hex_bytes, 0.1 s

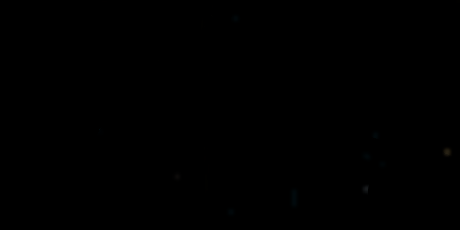R 55 745 691, 92 12 -36, 37 -49 79, 114, tips 15 -25 137, 21 109 140, 4 109 141, -13 110 136, -28 111 118. L -420 565 404, 0 100 0, -1 0 -100, 114, tips 15 24 137, 21 -109 141, 4 -109 141, -13 -110 136, -28 -111 118. Camera 1926, 0 84 55, 100 0 0

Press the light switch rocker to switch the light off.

800800800800800800000800800800800800800800800800800800800800800800800800800800800800000800800800800800800800800800800800800800800800
